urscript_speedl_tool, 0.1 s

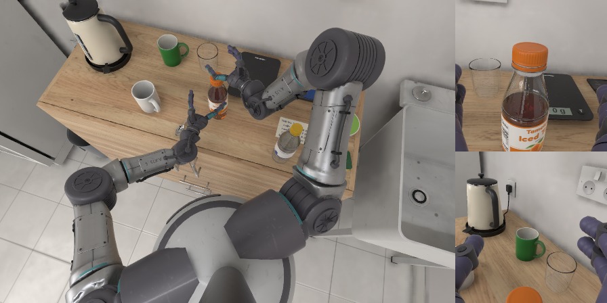R -20 483 443, -62 0 79, 78 -16 61, 62, tips 0 -37 96, 8 36 97, -8 36 97. L -58 577 383, 33 0 94, 94 0 -33, 83, tips 0 50 96, 8 -49 97, -8 -49 97. Camera 780, 0 93 36, 100 0 0

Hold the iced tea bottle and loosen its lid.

speedl(in_tool([-0.088, -0.013, 0.002, 0.00, 0.00, 0.00]), a=5) # right
rq_move(65) # right
set_thumb([0.000, 0.000, 0.000]) # right
set_index([0.000, 0.000, 0.000]) # right
set_middle([0.000, 0.000, 0.000]) # right
speedl(in_tool([-0.090, 0.000, -0.003, 0.00, 0.00, 0.00]), a=5) # left
rq_move(0) # left
set_thumb([0.000, 0.000, 0.000]) # left
set_index([0.000, 0.000, 0.000]) # left
set_middle([0.000, 0.000, 0.000]) # left
